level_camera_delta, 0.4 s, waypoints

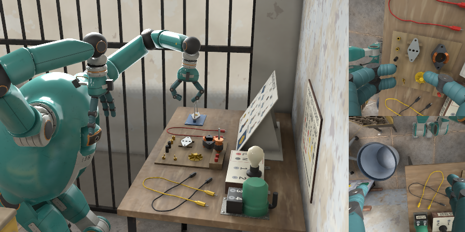R -230 471 1160, 0 100 0, 22 0 98, 126, tips 0 -75 146, 12 74 147, -12 74 147. L 38 569 1617, -11 99 2, 99 11 -9, 40, tips 0 34 133, 12 -23 130, -12 -23 130. Base. Camera 778, 0 37 93, 100 1 0

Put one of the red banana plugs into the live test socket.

R500500500 L566563559506425497489t500491496i500502500m500502500 B500500500
